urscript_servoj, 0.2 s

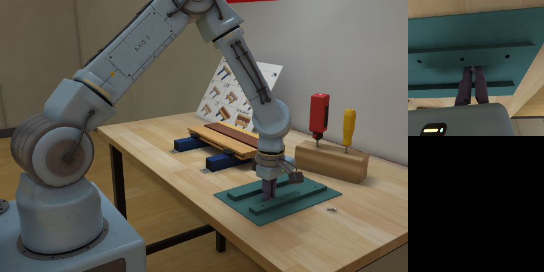R joints -9 44 -25 114 28 34 -149, 522 -76 16, 0 0 -100, -99 -14 0, 7. Torso joints 517. Base. Camera -52 -665 431, 52 80 -31, 84 -55 0
servoj([-0.1560, 0.7734, -0.4329, 1.9860, 0.4845, 0.6000, -2.5962])
rq_move(228)
set_torso([0.517])
set_base([0.000, 0.000, 0.0000])

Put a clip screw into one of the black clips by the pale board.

servoj([-0.1743, 0.7509, -0.4477, 1.9883, 0.4598, 0.6238, -2.5803])
rq_move(255)
